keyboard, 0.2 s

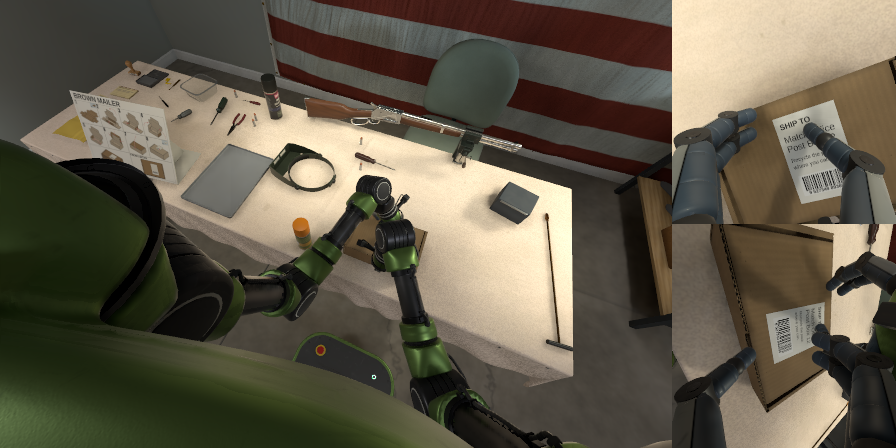R 160 769 349, 21 82 54, 35 -57 74, 61, tips 0 -40 145, 12 38 147, -12 39 147. L 182 790 458, 14 94 32, 66 15 -73, 51, tips 0 30 145, 12 -38 146, -12 -37 146. Base. Head 24 60. Camera 1627, 0 87 50, 100 0 0

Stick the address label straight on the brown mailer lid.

R> d8 r11 s25 i4 l1 z9 L> d12 w5 i1 l1 z3 thumb 0 2 -1
